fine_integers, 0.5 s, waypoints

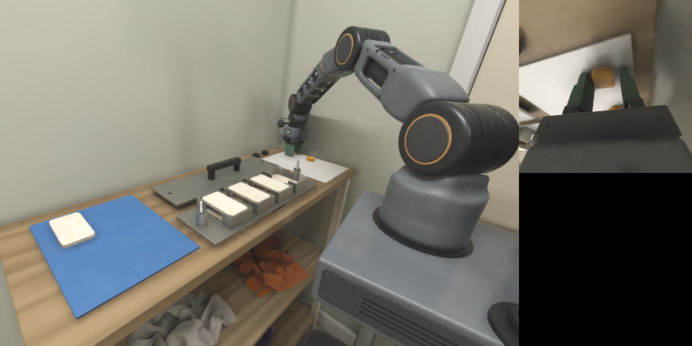R 501 -378 877, 1 0 -100, -21 -98 0, 40. Base. Camera 110 482 1164, 49 -78 -38, -83 -56 7
50110,-37764,87725,-31233,3249,-90,4027,0,0,0

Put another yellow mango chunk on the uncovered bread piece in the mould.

50064,-37752,88259,-31230,3278,-88,2591,1,0,-2
